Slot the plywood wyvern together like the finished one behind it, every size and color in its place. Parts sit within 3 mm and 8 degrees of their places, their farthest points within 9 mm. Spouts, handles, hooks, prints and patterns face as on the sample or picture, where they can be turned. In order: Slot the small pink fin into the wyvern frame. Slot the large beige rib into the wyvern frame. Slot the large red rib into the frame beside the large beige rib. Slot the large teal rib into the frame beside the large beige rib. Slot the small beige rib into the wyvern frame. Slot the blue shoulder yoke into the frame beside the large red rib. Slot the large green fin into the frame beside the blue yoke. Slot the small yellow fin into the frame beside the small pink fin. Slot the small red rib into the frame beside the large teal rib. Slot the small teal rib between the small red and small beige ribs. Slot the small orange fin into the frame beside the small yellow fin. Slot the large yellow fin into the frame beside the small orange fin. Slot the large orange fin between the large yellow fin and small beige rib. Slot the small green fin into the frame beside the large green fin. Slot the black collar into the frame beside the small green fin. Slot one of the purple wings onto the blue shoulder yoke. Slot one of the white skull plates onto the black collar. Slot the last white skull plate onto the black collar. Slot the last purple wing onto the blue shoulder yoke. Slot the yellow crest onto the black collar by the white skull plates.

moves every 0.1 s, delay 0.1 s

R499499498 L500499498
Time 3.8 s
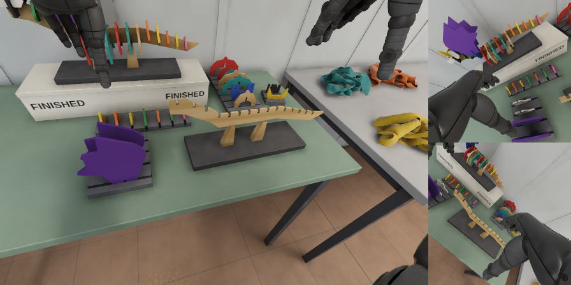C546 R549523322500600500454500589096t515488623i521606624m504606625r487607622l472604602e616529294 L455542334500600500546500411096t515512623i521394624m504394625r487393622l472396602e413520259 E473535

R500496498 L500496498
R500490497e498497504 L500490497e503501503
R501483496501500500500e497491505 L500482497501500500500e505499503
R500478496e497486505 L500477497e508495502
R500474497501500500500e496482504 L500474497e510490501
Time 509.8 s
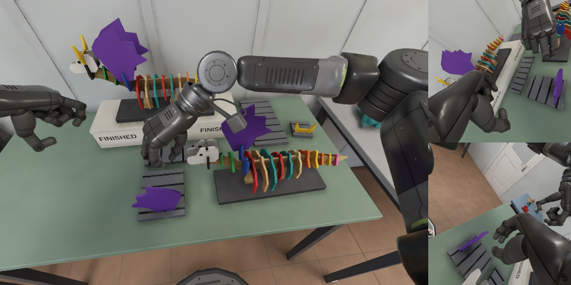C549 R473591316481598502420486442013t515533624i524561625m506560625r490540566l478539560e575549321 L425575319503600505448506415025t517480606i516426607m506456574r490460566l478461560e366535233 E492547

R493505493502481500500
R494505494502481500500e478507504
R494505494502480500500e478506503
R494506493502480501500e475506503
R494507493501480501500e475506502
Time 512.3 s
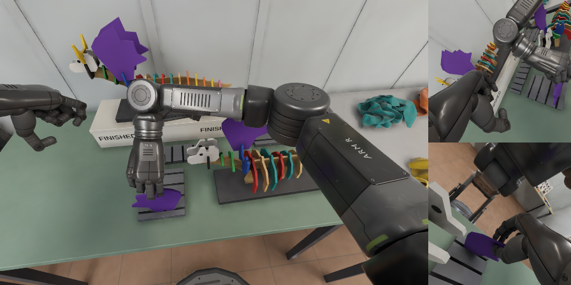C549 R465612309484598492514494401006t515536624i524558625m506556626r490540566l478539560e540562321 L426575319503600505448506415025t517480606i516426607m506456574r490460566l478461560e366535233 E492547

R501497499t500504500i500496500m500494500
R501493499t500499500i500496500m500499499
R501489499i499495500
R501478499t501507498i499498499m499495498
R501467499t502518495i498496498m499491497r500500498l500500498e500481501
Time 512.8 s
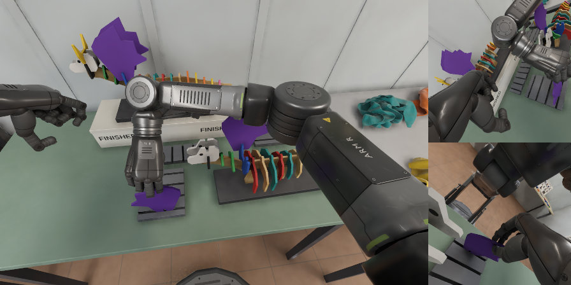C549 R465607309484598492514494401004t515535625i524553626m506554625r490540566l478539560e540560321 L426575319503600505448506415025t517480606i516426607m506456574r490460566l478461560e366535233 E492547

R502463499500502500500t503525491i498492496m499487495r500500497l501500497e503479501
R502465499500505500500t502521491i498492496m499490495e505481501
R502472499500511500500i498491496m499490495r500500497l501501497e511486502
R503478498500517500500t502518492i498491496r500500497e517489503
R504481498500519500500l501500498e523490502
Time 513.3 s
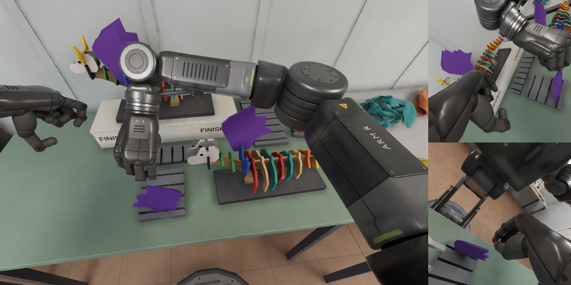C549 R465592309483598495499494400000t516547622i524553625m504545622r490540562l479540556e545551323 L426575319503600505448506415025t517480606i516426607m506456574r490460566l478461560e367535233 E492547

R506482498500520500500m501495497r500500497l500500498e523490502
R507483497500520500500t501512494i497491496m501498498l500500498e526489501
R508483496500520500500t500503498i499496498m502501500r500501497l500500498
R509482496500519501500t499495501i500499500m502505502r500501497l500501498
R510484496500519501500t499495501i500499500m501504502r500501498
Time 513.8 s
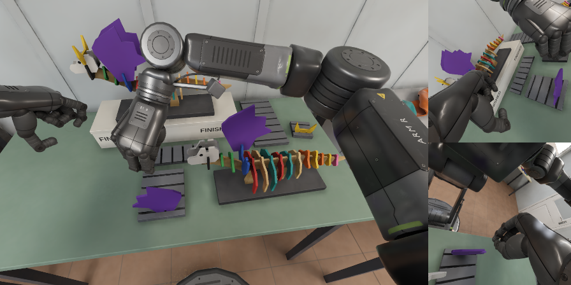C549 R468583308482598501464495407000t517546622i524554625m506545622r490541558l479540553e558546323 L425575319503600505448506415025t517480606i516426607m506456574r490460566l478461560e366535233 E492547

R512485495500519500500m500504502r499502500l500501500
R513485495500520500500r499501502l500500501e528483495
R513487495500520500500l500500502
R514487495500520500500r500500502
R515489495500519500500t498497500
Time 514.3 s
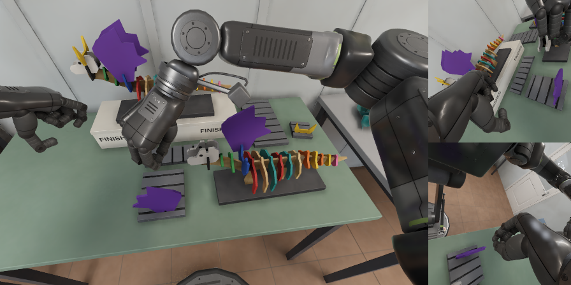C549 R474577306484598508433495426000t517545622i524554625m505546623r490542559l478541554e572538321 L425575319503600505448506415025t517480606i516426607m506456574r490460566l478461560e366535233 E492547

R515489496500519501500r500500501l501500501
R516489496500519500500e526482488
R517490496500520500500m500504502e525477485
R517491496500520500500
R517491496500520500500
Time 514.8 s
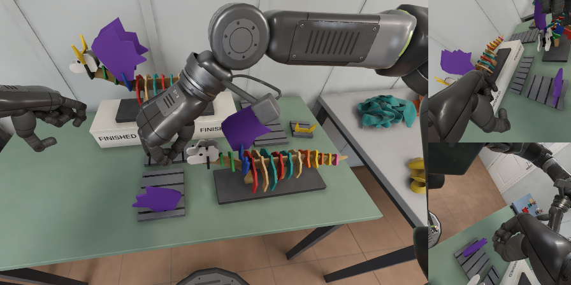C549 R482571304487598513411494454000t517544621i524554625m505546623r490542560l479541555e586528314 L425575319503600505448506415025t517480606i516426607m506456574r490460566l478461560e366535233 E492547

R517492497500519500500t498494502i500496500m500506503r500498506l500498505
R517493498500519500500m500505503
R517493499500519500500r500499505
R518494500500520500500t499499501e517481480
R518494501500520500500
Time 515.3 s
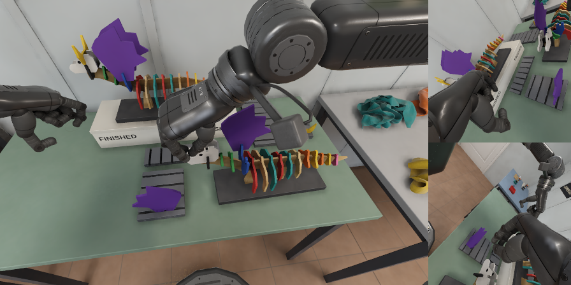C549 R491568304492598517401494487000t515538623i524550625m505551626r490540566l478539559e596519305 L425575319503600505448506415025t517480606i516426607m506456574r490460566l478461560e366535233 E492547

R518494502500520500500t500501501
R518495504500520500500t500502500
R518496505500520500500t500503500
R517496506500519500500t500501500m501499499
R517496507500520500500t501508497i498496498m500495497r500500499l501501499
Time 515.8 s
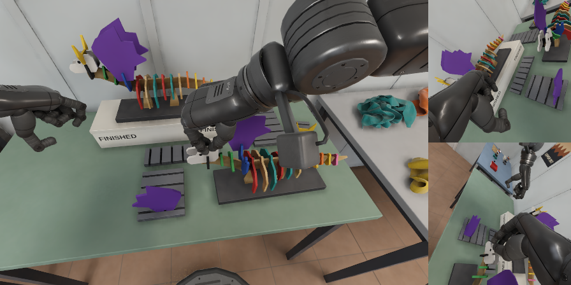C549 R500565306498598518403494523000t515540624i524550625m506551626r490540566l478539560e603513297 L425575319503600505448506415025t517480606i516426607m506456574r490460566l478461560e366535233 E492547

R516496508500520500500t502517493i497491496m500491495r500500497l501500497e505489487
R516496509500520500500t503523490i497489495m499489494
R515497509500520500500t502514495i498493498m500493497r500500497l501500497
R515497510500520500500t501504499i499497499m500498499r500500497l501501497
R515497511500519499500t500498500i499500500m501500500
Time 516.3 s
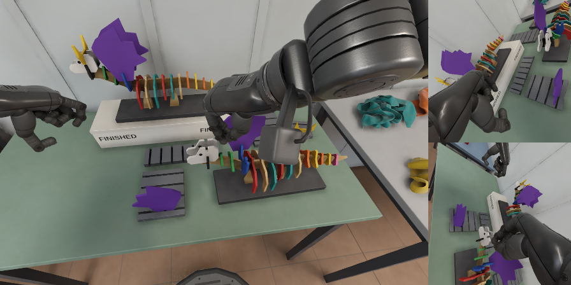C549 R508564311504598517417494556000t515543623i524550625m506549625r490540562l479539556e605509291 L425575319503600505448506415025t517480606i516426607m506456574r490460566l478461560e366535233 E492547

R514497512500519499500t500500499r500500497l500500498
R513497512500519500500r500501498l500501499e496490495
R513497513501520500500e495489495
R513497513501520500500r500501500e494490497
R513498513500519500500l500500501e493492499
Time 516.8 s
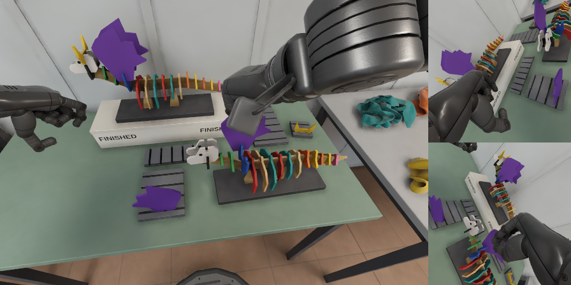C549 R515563317511598515442494581000t515541623i524550625m506549625r490541559l479541554e603505289 L425575319503600505448506415025t517480606i516426607m506456574r490460566l478461560e366535233 E492547

R513499514500519500500i500498500e492492499
R513501514500520499500 L501500500
R512502513500520500500r500500501
R511505512500519500500i499498499
R508509509500514500500t500503500
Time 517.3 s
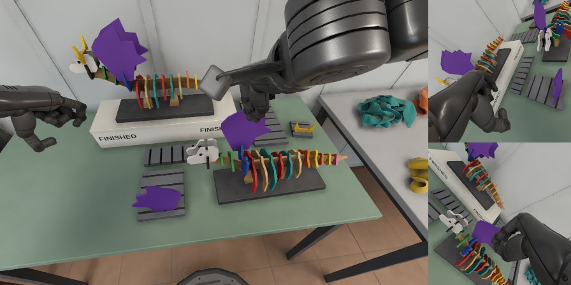C549 R521564324515598510474494596000t515541623i524549625m506549625r490541561l479540555e599501290 L425575319503600505448506415025t517480606i516426607m506456574r490460566l478461560e366535233 E492547

R505511505500510499500i499499499
R502507501
R501502500
hold
hold
R498496499500494500500t500502500i500499500m500500499
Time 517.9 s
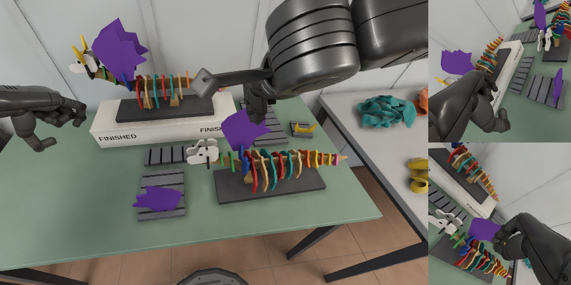C549 R522567325517598509483494598000t515541624i524550625m506550625r490541561l479540555e596501292 L425575319503600505448506415025t517480606i516426607m506456574r490460566l478461560e366535233 E492547

R494494498500488500500t500498500i500504500m500504500r500500502l500500502
R491497497500484501500t500493500i500509500m500509500r500498503l500499504e508504497
R488501496500482501500t500492501i501511501m500510501r500498503e507506500
R487504495500481500500t500493501i500507501r500499503l501499503
R487505495500481500500i500503500
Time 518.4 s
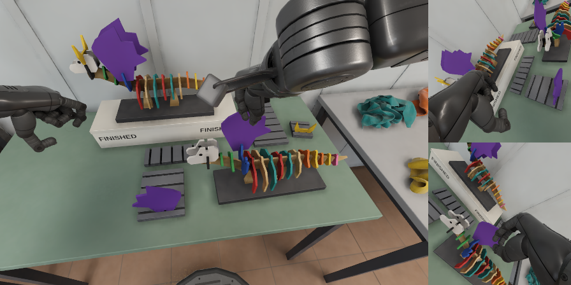C549 R517566324514598512459494591009t515535624i524559626m506559625r490539564l478539558e599504292 L425575319503600505448506415025t517480606i516426607m506456574r490460566l478461560e366535233 E492547

R488506496500481500500
R488507496500481501500r500501501
R488507496500481501500
R488507496500481500500e504509505
R488507496500481500500e502508505
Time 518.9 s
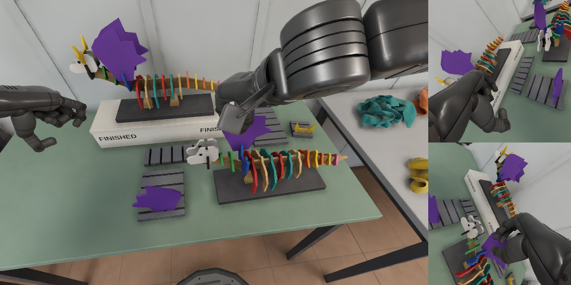C549 R510570322509598517431494572013t515533625i524560625m506561626r490540566l479539559e601509295 L425575319503600505448506415025t517480606i516426607m506456574r490460566l478461560e366535233 E492547

R488508496500481500500e502509506
R488508497500481501500e501511507
R488507497500481501500
R488507496499481500500
R488507496499481500500
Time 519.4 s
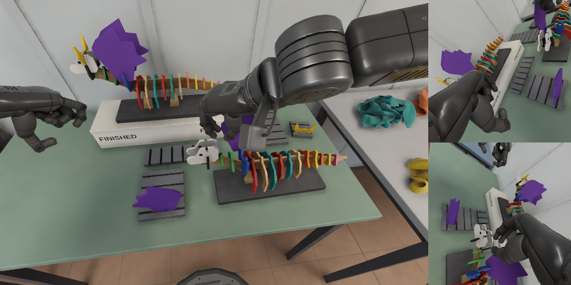C549 R503574320502598519410494544013t515533625i524560625m506561626r490540566l479539559e601515299 L425575319503600505448506415025t517480606i516426607m506456574r490460566l478461560e366535233 E492547

R488507496500481500500
R488507496500481501500
R488508496500481501500
R488508496500481500500
R488507496500481500500e491510511
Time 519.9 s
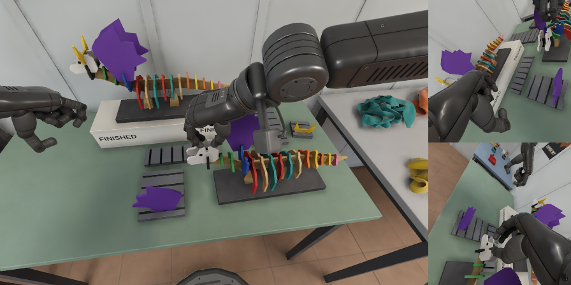C549 R496579318496598518401494510013t515533625i524560625m506561626r490540566l479539559e598521304 L425575319503600505448506415025t517480606i516426607m506456574r490460566l478461560e366535233 E492547

R488507496500481500500
R488507496500481500500
R488507497500481501500
R488507497500481501500
R488507496500481500500
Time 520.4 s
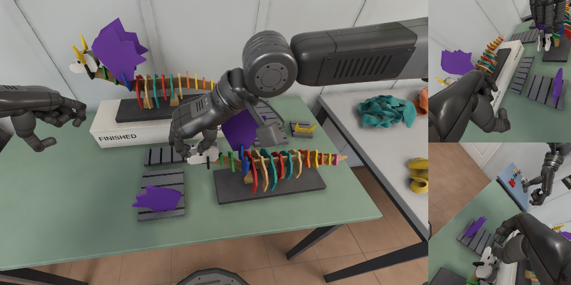C549 R489582316490598515403494476013t515533625i524560625m506561626r490540566l479539559e593529311 L425575319503600505448506415025t517480606i516426607m506456574r490460566l478461560e366535233 E492547

R488507496500480500500
R488507496500480500500e482517513
R488507497500481500500e482513511
R488507497500481500500
R489507496500481500500
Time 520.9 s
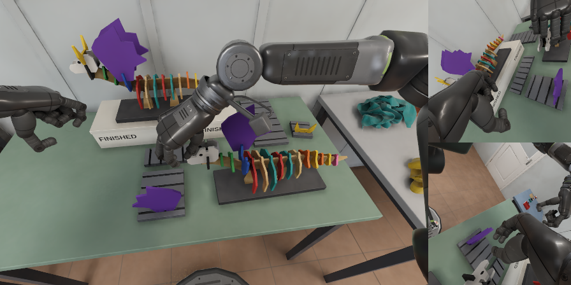C549 R482586314486598511417494444013t515533625i524560625m506561626r490540566l479539559e582537318 L425574319503600505448506415025t517480606i516426607m506456574r490460566l478461560e366535233 E492547

R488506496501481501500
R488507496500481501500
R488507496500481500500
R489508497500482500500e474509506
R489508497500482500500
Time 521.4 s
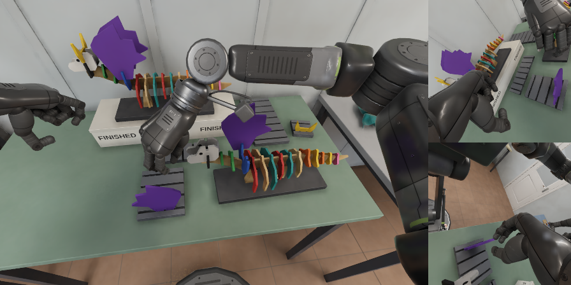C549 R475590311482598505442494419013t515533625i524560625m506561626r490540566l479539559e570544322 L425574318503600505448506415025t517480606i516426607m506456574r490460566l478461560e366535233 E492547

R489509496500481500500
R489510496500481500500
R490510497501481500500
R491510497501481500500
R491511497500481500500e472506499
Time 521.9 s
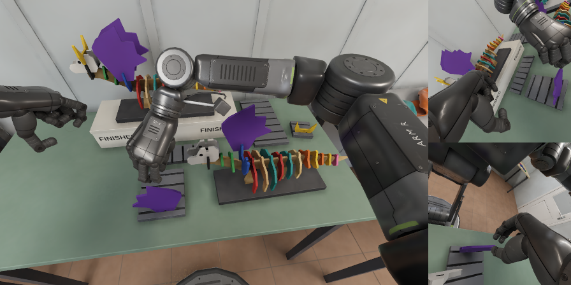C549 R469596310482598499473494404013t515533625i524560625m506561626r490540566l479539559e555551324 L425575319503600505448506415025t517480606i516426607m506456574r490460566l478461560e366535233 E492547

R492512497500481500500
R494513498500481500500
R496514499500482500500
R498513499501486500500
R499512499501489500500
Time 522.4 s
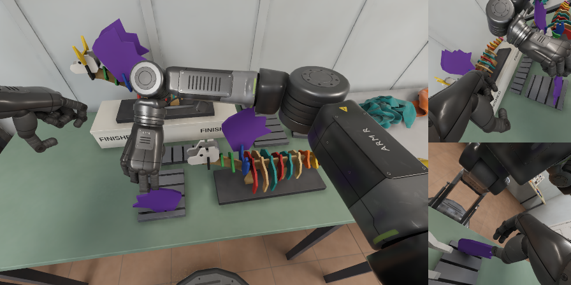C549 R465604309483598493506494400013t515533625i524560625m506561626r490540566l479539559e542556322 L426575319503600505448506415025t517480606i516426607m506456574r490460566l478461560e366535233 E492547

R500507499
R501502499500498500500
hold
hold
R502505499
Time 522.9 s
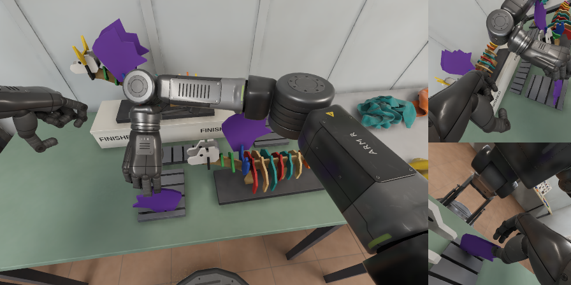C549 R464607309483598492514494401013t515533625i524560625m506561626r490540566l479539559e540557322 L426575319503600505448506415025t517480606i516426607m506456574r490460566l478461560e366535233 E492547

R503511499e501503500
R503514499
R502512499t500504500i500497500m500497500
R501508499t500506500i500495500m500494500
R501503499t500506500i500495500
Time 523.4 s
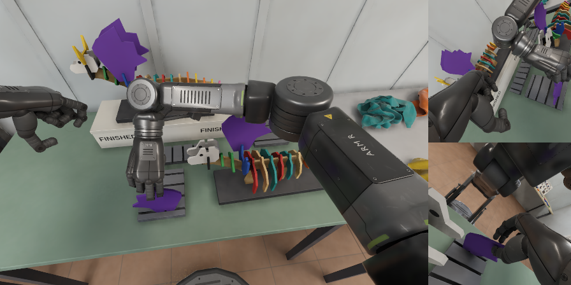C549 R465612309483598492514494401010t515534625i524559625m506559626r490540566l479539559e540559322 L426575319503600505448506415025t517480606i516426607m506456574r490460566l478461560e366535233 E492547

R501501499t500506500i500495500m500494500
Rt500501500i500494500m500499500
Rt500508497i499497499m500497498
Rt502517494i498494497m499493496r500500498l500500498
Rt503526489i497491495m499489494r500500497
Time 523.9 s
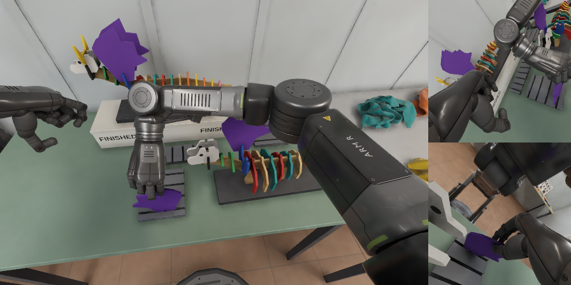C549 R465613309483598492514494401003t515538625i524555626m506555626r490540566l479539559e540560322 L426575319503600505448506415025t517480606i516426607m506456574r490460566l478461560e366535233 E492547

Rt503526489i497489495m499488494l501500497
Ri497488495r500500497
R501495499r500500497l501500497
R501490499
R501479499r499500497l500500498
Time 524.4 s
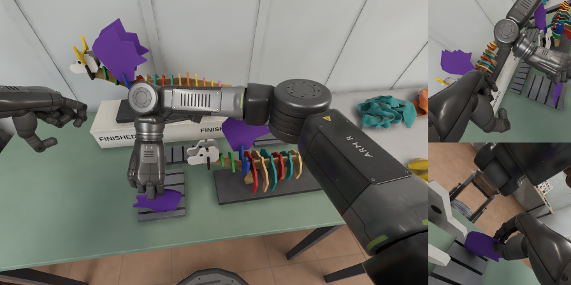C549 R465612309483598492514494401000t515540624i523555625m506555626r491540561l480539555e540559322 L426575319503600505448506415025t517480606i516426607m506456574r490460566l478461560e366535233 E492547

R501466499r499500497l500500498e500481501
R501461499500502500500e502477501
R502465499500505500500r500501498l500501498
R503472499500510500500
R503477499500515500500
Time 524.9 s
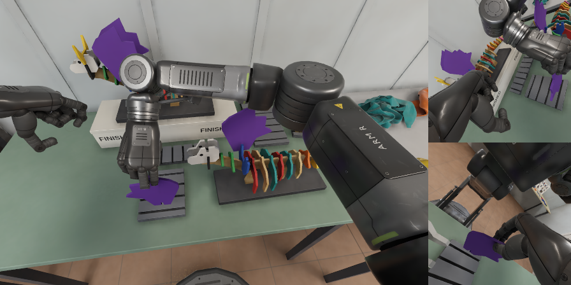C549 R465596309483598493509494401000t515540624i523555625m506555625r490540558l479540553e543550323 L426575319503600505448506415025t517480606i516426607m506456574r490460566l478461560e366535233 E492547

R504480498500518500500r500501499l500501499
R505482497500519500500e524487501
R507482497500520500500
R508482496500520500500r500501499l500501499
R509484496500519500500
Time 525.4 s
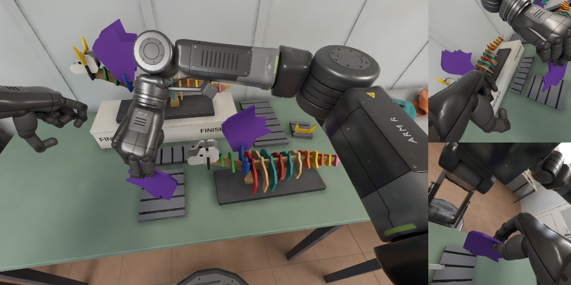C549 R467587308482598499475495403000t515540624i523555625m506555625r490541557l478541552e555544323 L426576319503600505448506415025t517480606i516426607m506456574r490460566l478461560e366535233 E492547

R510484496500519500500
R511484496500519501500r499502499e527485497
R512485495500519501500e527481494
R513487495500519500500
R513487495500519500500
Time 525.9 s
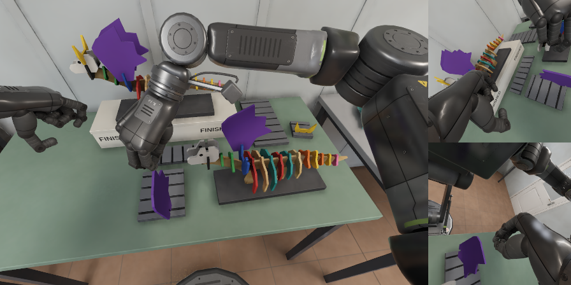C549 R472578306482598505443494418000t515546623i522553625m506551624r490543555l478542551e569535321 L425575319503600505448506415025t517480606i516426607m506456574r490460566l478461560e366535233 E492547

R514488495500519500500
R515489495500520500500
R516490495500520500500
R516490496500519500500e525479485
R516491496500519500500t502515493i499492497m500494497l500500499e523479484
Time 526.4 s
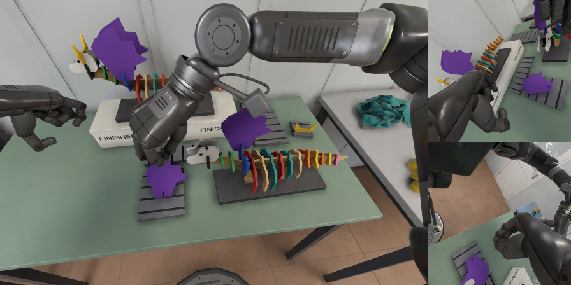C549 R479573305486598511418495443000t515546623i522553625m506551624r490543555l478542551e583526315 L425575319503600505448506415025t517480606i516426607m506456574r490460566l478461560e366535233 E492547

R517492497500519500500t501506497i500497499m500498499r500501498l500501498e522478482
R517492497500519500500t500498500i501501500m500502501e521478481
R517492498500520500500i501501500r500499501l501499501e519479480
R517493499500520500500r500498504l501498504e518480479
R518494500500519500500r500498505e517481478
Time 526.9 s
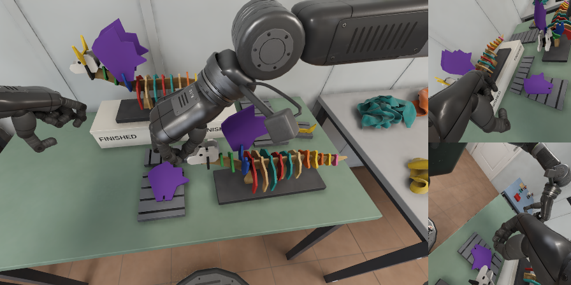C549 R488569304490598516403494475000t515544623i524554625m506553625r490543555l478542550e593515305 L425575319503600505448506415025t517480606i516426607m506456574r490460566l478461560e366535233 E492547

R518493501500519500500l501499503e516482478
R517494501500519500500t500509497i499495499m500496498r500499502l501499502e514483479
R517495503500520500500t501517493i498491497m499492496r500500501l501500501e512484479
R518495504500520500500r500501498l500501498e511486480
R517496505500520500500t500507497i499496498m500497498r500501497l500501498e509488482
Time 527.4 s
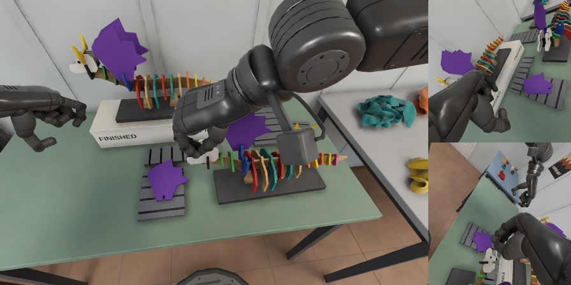C549 R497566305496598518401494510000t515547622i524553625m505552624r490541560l479540554e601507294 L425575319503600505448506415025t517480606i516426607m506456574r490460566l478461560e366535233 E492547

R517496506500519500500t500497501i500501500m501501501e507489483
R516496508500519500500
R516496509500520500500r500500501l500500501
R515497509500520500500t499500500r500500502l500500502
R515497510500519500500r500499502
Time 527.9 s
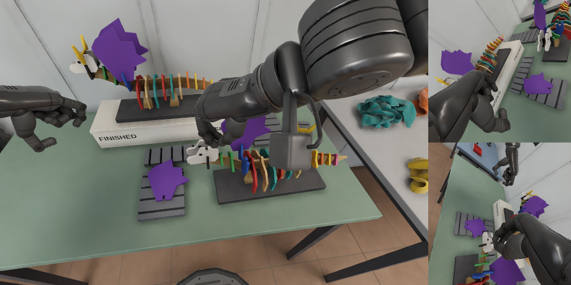C549 R505565309502598518410494544000t515544623i524554625m506553625r490542558l478541552e604502286 L425575319503600505448506415025t517480606i516426607m506456574r490460566l478461560e366535233 E492547

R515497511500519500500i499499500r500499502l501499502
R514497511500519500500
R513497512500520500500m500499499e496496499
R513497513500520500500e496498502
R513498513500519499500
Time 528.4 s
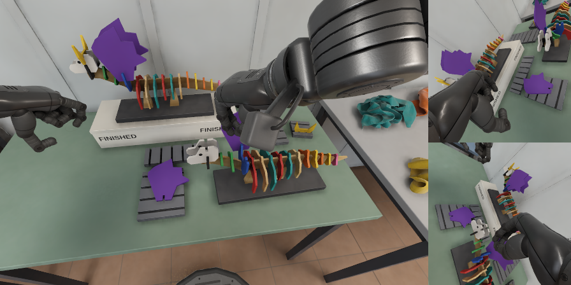C549 R512563314508598516432494573000t515544623i523554625m506552625r490541560l479540555e603500285 L425575319503600505448506415025t517480606i516426607m506456574r490460566l478461560e366535233 E492547

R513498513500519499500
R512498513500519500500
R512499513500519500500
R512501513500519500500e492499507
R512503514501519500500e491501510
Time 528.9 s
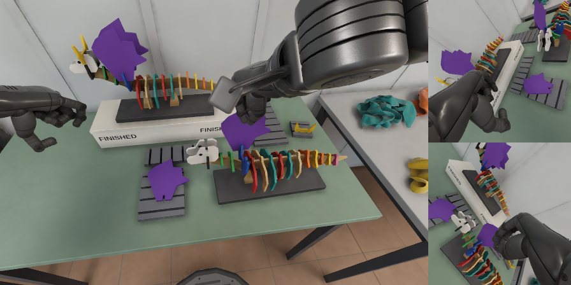C549 R519563321513598512461494592000t515544623i523554625m506552625r490541560l479540555e599498285 L425575319503600505448506415025t517480606i516426607m506456574r490460566l478461560e366535233 E492547

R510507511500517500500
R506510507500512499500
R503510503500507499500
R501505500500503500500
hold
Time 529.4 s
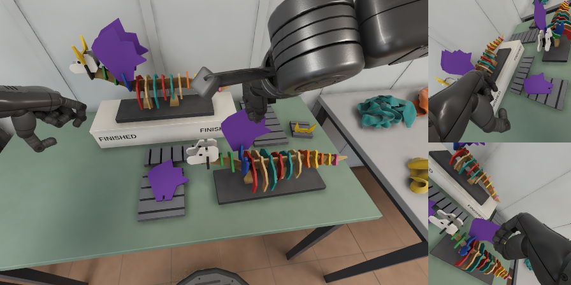C549 R522567325516598508483494598000t515544623i523554625m506552625r490541560l479540555e595497289 L425575319503600505448506415025t517480606i516426607m506456574r490460566l478461560e366535233 E492547

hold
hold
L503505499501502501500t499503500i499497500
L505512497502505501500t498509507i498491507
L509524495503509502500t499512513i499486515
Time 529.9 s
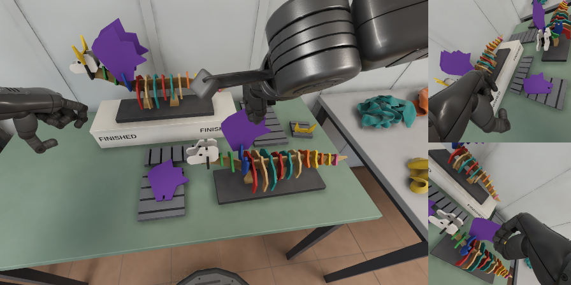C549 R522567325516598508483494598000t515544623i523554625m506552625r490541560l479540555e595497289 L426577318502600506445507417029t516483608i516423609m506456574r490460566l478461560e366536233 E492547

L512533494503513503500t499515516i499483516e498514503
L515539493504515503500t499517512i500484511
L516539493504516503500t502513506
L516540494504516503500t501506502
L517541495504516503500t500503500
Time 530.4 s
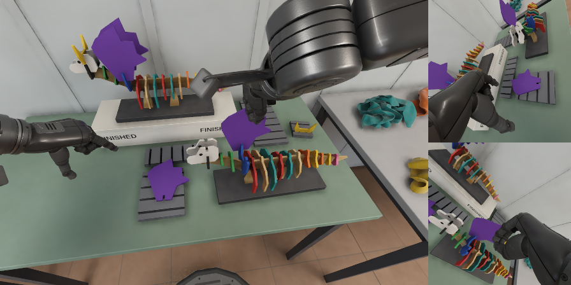C549 R522567325516598508483494598000t515544623i523554625m506552625r490541560l479540555e595497289 L433597315499599513425508435061t516505625i515401626m506456574r490460566l478461560e365542236 E492547

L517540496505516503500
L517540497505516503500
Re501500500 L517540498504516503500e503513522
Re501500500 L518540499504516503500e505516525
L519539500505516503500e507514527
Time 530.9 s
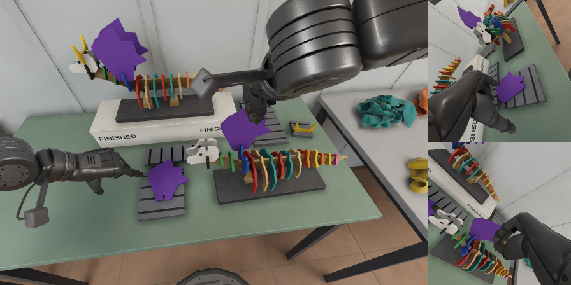C549 R522567325515598508483494598000t515544623i523554625m506552625r490541560l479540555e595497289 L442619314499598520408507460063t515506625i515401626m506456574r490460566l478461560e367547247 E492547

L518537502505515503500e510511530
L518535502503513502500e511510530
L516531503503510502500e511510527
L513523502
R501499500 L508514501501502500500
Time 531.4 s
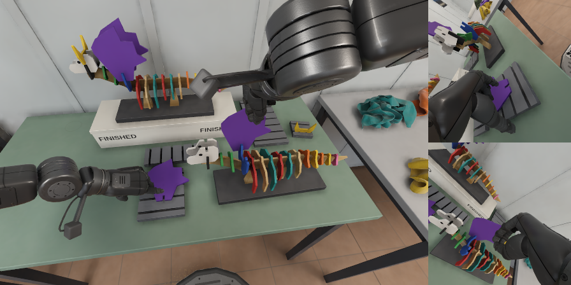C549 R522567325516598508483494598000t515544623i523554625m506552625r490541560l479540555e595497288 L450636315499596526402505480063t515506625i515401626m506456574r490460566l478461560e372553261 E492547

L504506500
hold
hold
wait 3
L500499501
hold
